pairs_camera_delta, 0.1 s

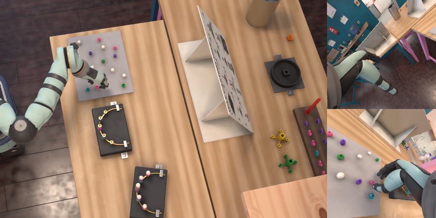R -245 -94 2000, -10 38 92, 97 24 0, 23, tips 13 22 104, 20 57 105, 5 57 105. L -456 -672 1918, -10 38 92, -93 28 -21, 81, tips 13 10 103, 18 -89 104, 3 -90 105. Base. Camera 1874, 9 -38 -92

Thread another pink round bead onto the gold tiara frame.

R: position x=+0 y=+2 z=+5 grip=-1 thumb thumb_x=+0 thumb_y=+0 thumb_z=+0 index index_x=+0 index_y=+0 index_z=-1 middle middle_x=-1 middle_y=+0 middle_z=+0 | L: position x=+0 y=+0 z=+0
